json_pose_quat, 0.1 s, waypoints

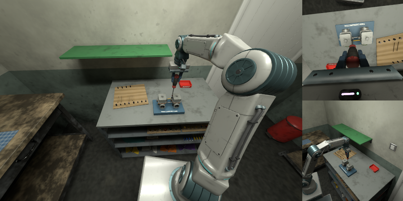R 577 75 288, 5 1 -100, -18 98 0, 31. Camera 3 161 672, 69 9 -72, 13 -99 0
{"arm": {"position": [0.577, 0.075, 0.288], "rotation": [0.027, -0.091, 0.996, 0.004], "gripper": 0.031}}

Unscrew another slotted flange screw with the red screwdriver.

{"arm": {"position": [0.576, 0.075, 0.287], "gripper": 0.023}}
